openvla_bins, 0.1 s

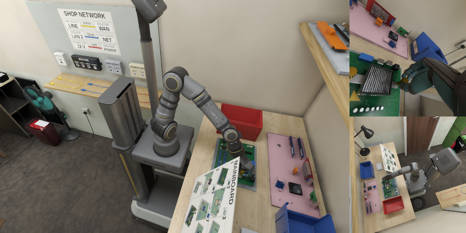R 313 253 819, 3 72 69, 66 51 -55, 10, tips 13 26 104, 20 48 105, 5 49 105. Base. Camera 839, -3 -72 -69

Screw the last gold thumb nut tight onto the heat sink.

128 130 129 128 128 128 0 128 128 128 128 128 128 128 128 128 128 128 128
